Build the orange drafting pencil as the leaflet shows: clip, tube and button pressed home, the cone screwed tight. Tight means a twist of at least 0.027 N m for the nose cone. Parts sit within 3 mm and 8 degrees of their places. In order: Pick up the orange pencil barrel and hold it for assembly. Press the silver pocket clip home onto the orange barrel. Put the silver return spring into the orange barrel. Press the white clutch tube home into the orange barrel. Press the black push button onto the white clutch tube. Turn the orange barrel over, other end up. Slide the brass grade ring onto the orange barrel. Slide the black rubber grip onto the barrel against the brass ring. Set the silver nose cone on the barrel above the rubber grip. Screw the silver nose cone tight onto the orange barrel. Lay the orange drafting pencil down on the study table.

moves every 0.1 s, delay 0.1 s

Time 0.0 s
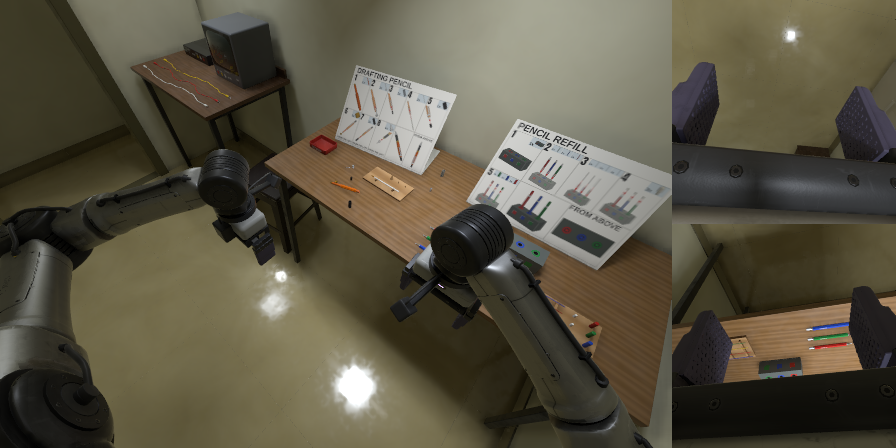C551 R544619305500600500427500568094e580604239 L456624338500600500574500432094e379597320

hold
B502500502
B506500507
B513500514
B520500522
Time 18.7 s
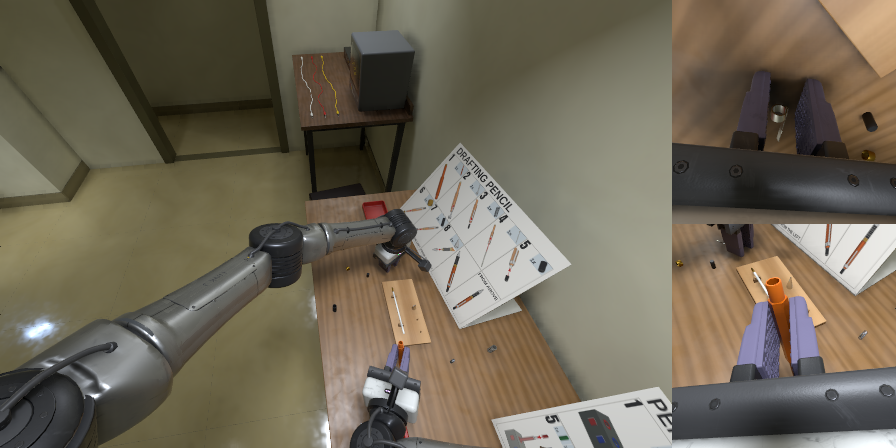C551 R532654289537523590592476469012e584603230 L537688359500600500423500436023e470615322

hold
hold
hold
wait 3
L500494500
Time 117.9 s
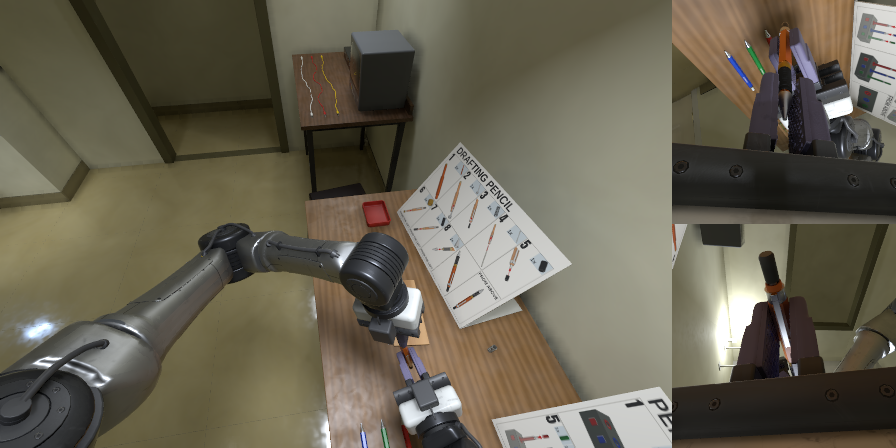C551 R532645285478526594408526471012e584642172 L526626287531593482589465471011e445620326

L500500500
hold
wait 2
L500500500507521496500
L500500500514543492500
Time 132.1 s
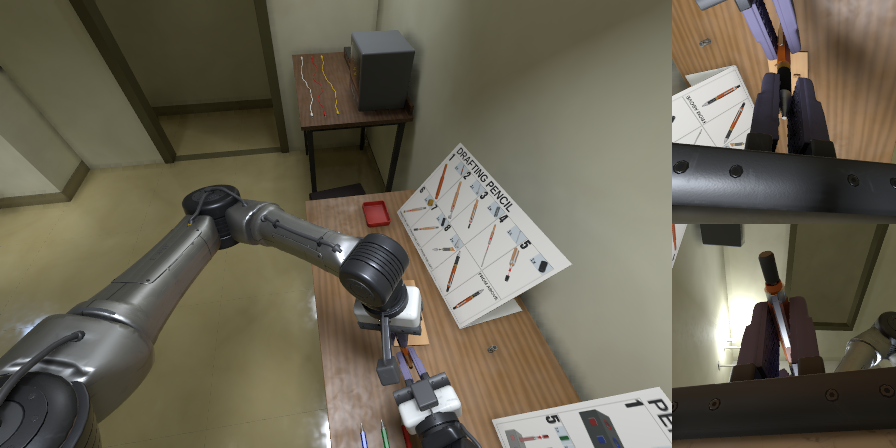C551 R532645285478525594408526471012e584642171 L526626287532593482412536532011e442602335

L500501501517550491500
L500500501517549491500
L500500500516550490500
L500500500516548491514
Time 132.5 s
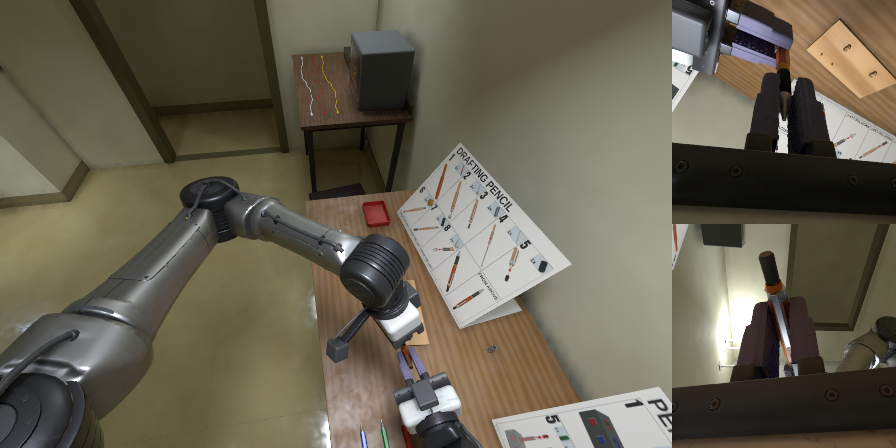C551 R532645285478526594408526471012e584642171 L526626287531594483465528589011e442598336

L500500500512535493506
L500500500507521496500
L500500500503510498500
hold
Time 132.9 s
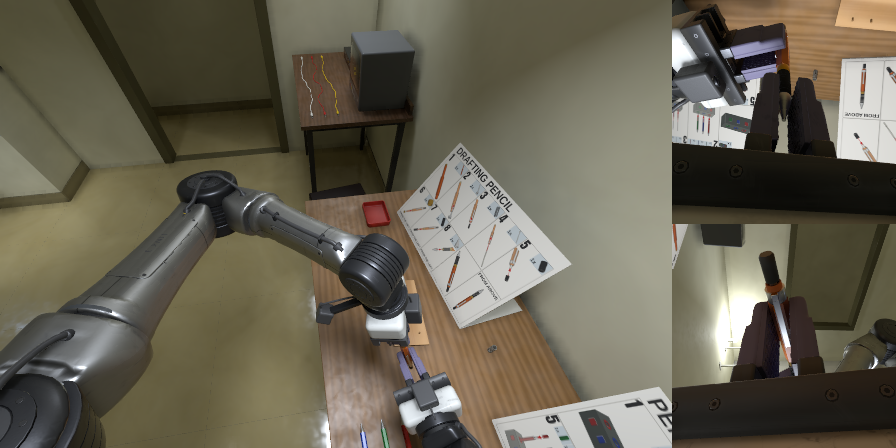C551 R532645285478525594408525471012e584642171 L526626287531593482517513598011e442595337

hold
hold
hold
L499496500500500500505
L497491501
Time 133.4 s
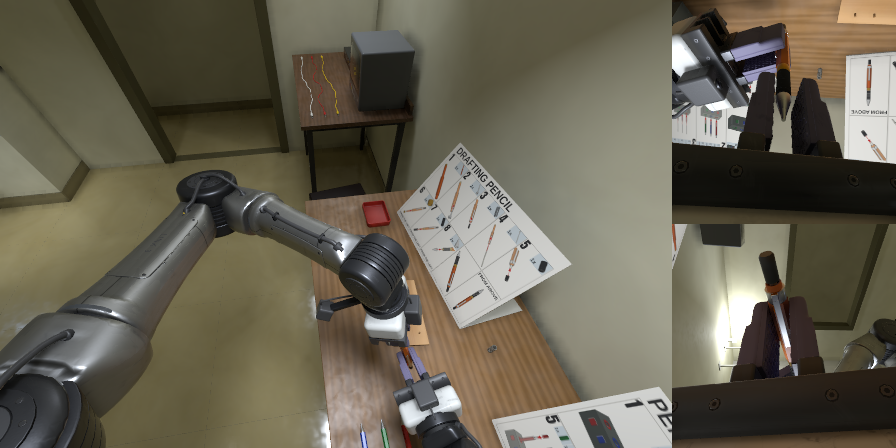C551 R532645285478525594408525471012e584642171 L526626287531593482522511597017e442595337

R502501499498500499500 L495483503
R505503496494500498500 L493476505
R510507492488500497500e523478506 L493472505
R515512488480500495500e530468510 L494472504
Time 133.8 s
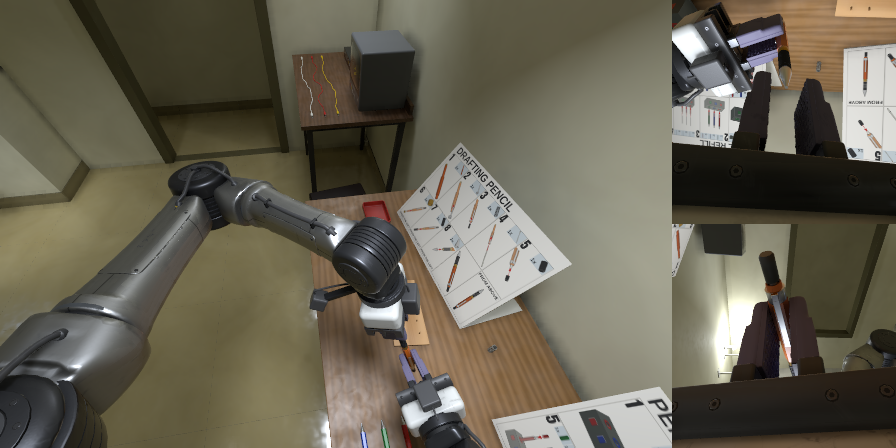C551 R534646283478532592408525469012e586640172 L523618289531593482522511597022e440591338

R522520483471499492500 L497478502
R525527479464499491500 L499487501
R524534477459499490500 L499494500
R521539478458499490500
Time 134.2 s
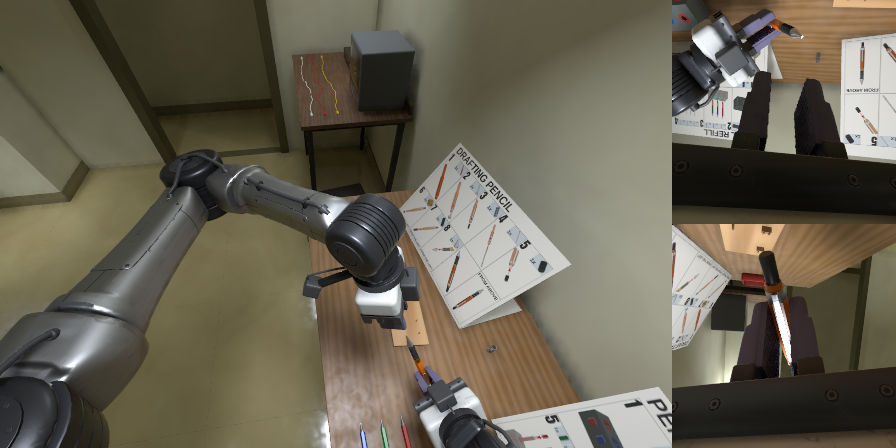C551 R543656276484571568411520459012e599625178 L522610290532593482522511597022e439586339

R519540480459499490500
R516539482462499491500
R513536485469499493500
R509533489477499495500
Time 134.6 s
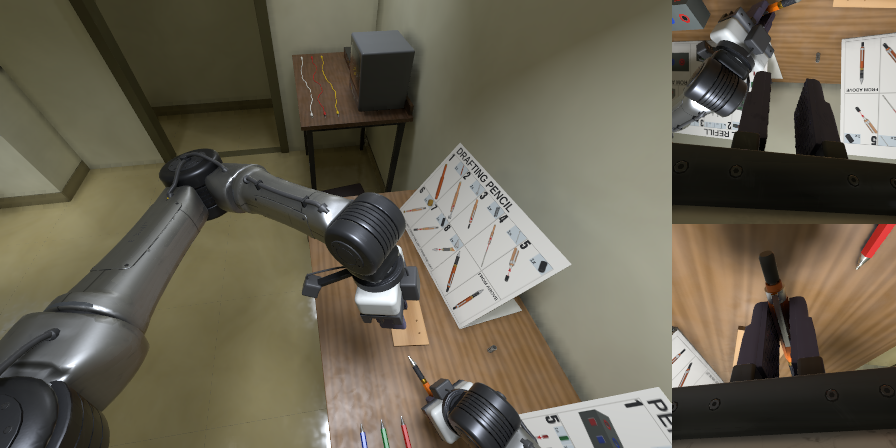C551 R551673267496598517414505450012e601616192 L522609290531593482522511597022e439586339

R505529493487499497500
R501523498495500498500
R500517499
R500513500500500500500
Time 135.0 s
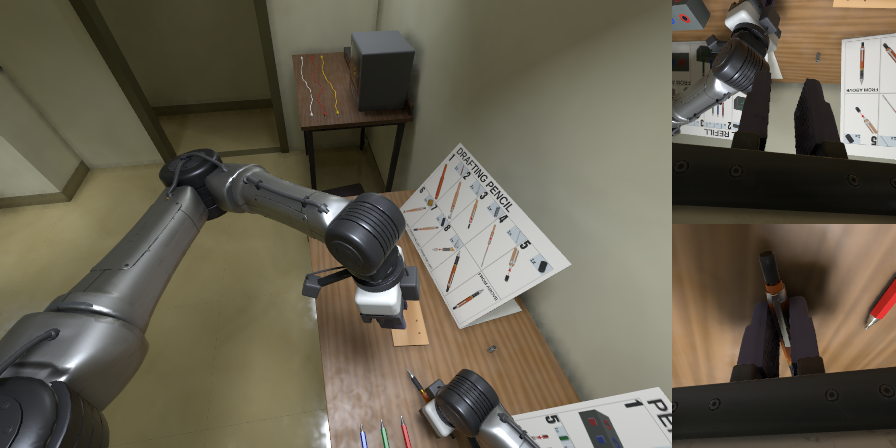C551 R553685265500600500414500449012e597619198 L522609290531593482522511597022e439586339

R500508500
R500504500
hold
hold
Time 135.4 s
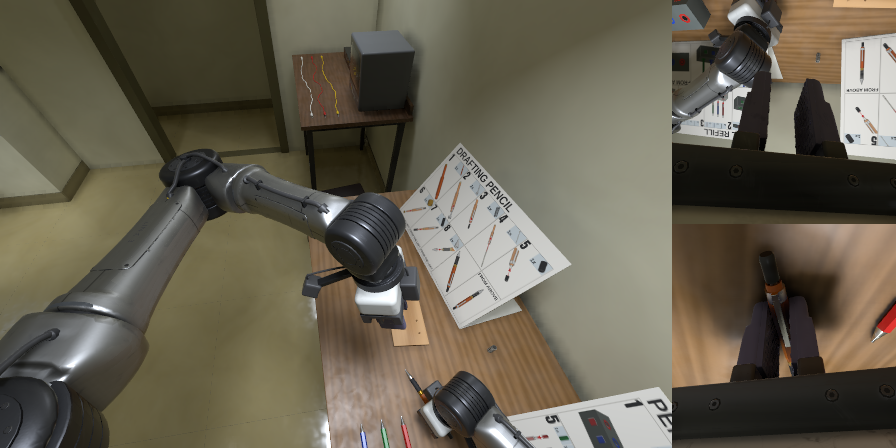C551 R553688265500600500414500448012e596621198 L522609290531593482522511597022e439586339

R500501500500500500514
R500501500500500500512
hold
hold
hold
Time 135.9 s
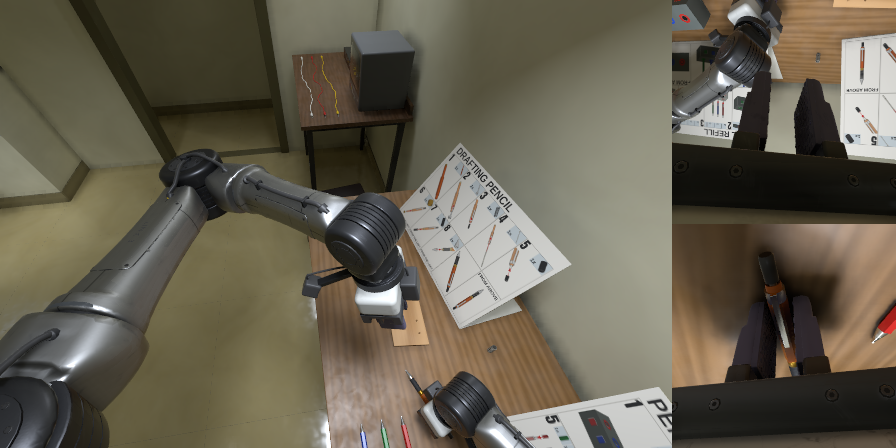C551 R553688265500600500414500448022e596621198 L522609290531593482522511597022e439586339

hold
R500499500
R500497500
R500494500
R500488500
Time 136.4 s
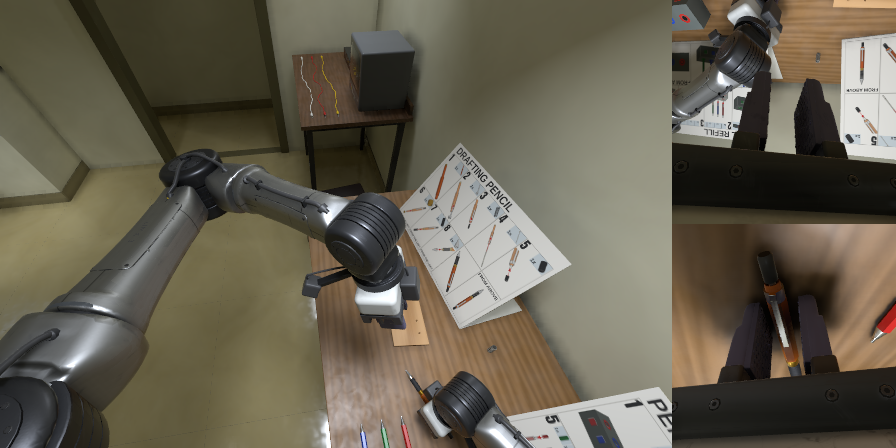C551 R553687265500600500414500448024e596621198 L522609290531593482522511597022e439586339

R500481500
R501474500e508486503
R501470501
R500470501
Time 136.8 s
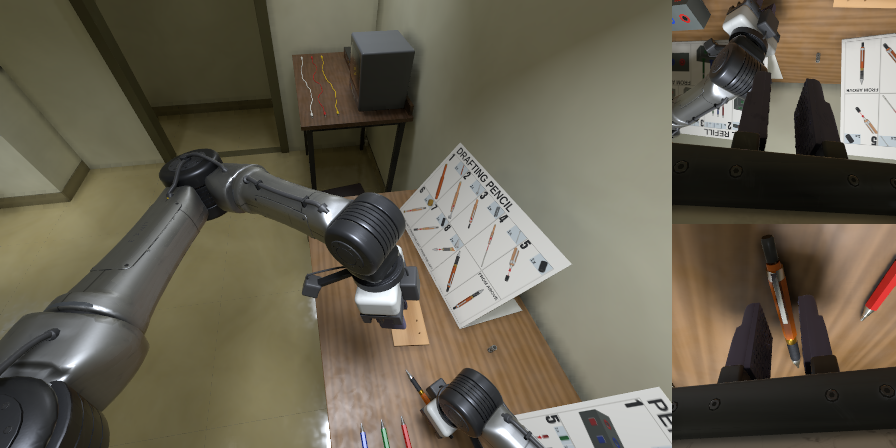C551 R553679265500600500414500448024e599617198 L522609290531593482522511597022e439586339

R499473500
R500481499 L500500500
R500488500
hold
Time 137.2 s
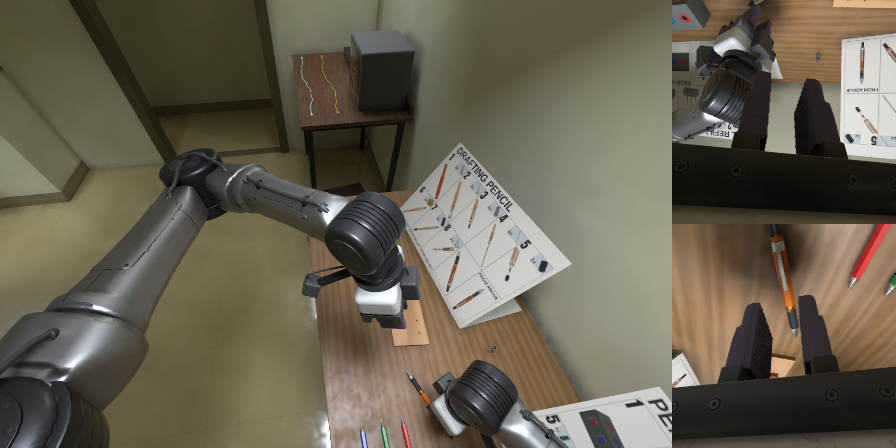C551 R553668265500600500414500448024e601612199 L522609290531593482522511597022e439586339

R500499500
hold
hold
hold
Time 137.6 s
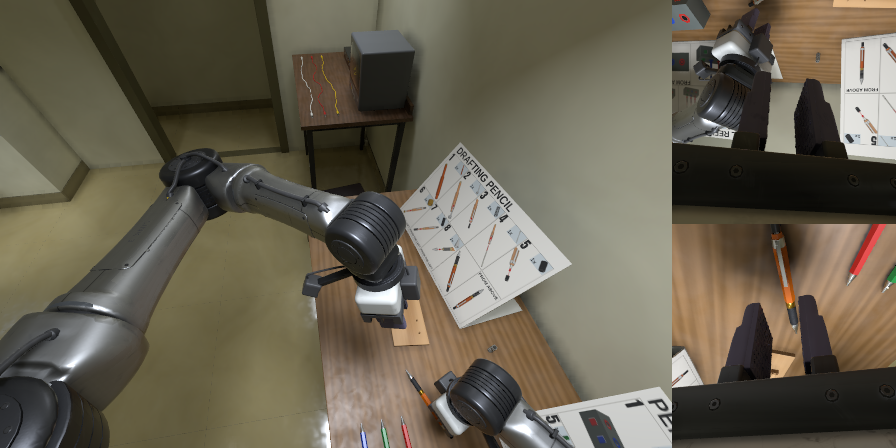C551 R553666265500600500414500448024e601611199 L522609290531593482522511597022e439586339

hold
hold
hold
hold
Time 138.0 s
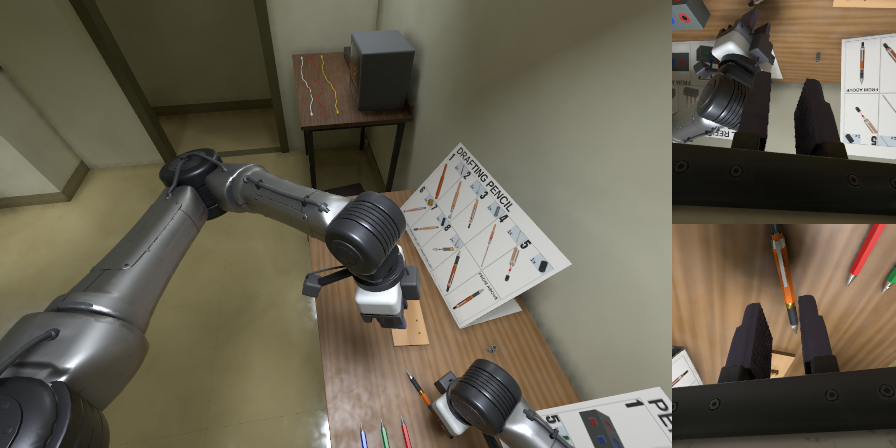C551 R553666265500600500414500448024e601611199 L522609290531593482522511597022e439586339

hold
hold
hold
hold
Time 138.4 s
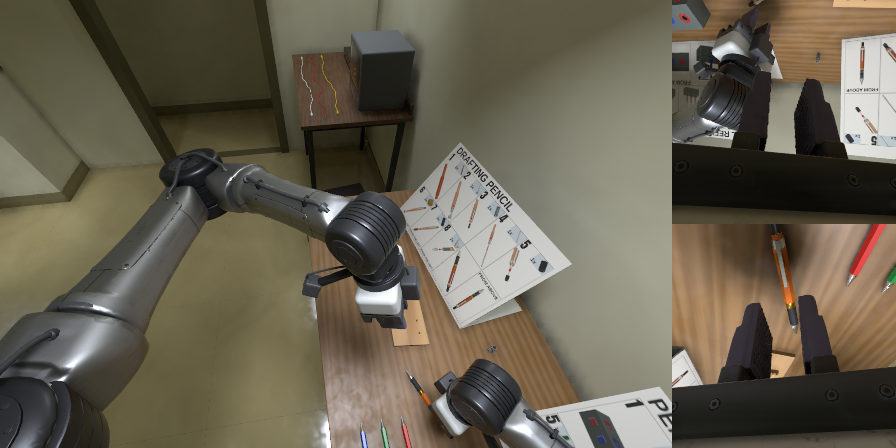C551 R553666265500600500414500448024e601611199 L522609290531593482522511597022e439586339

done
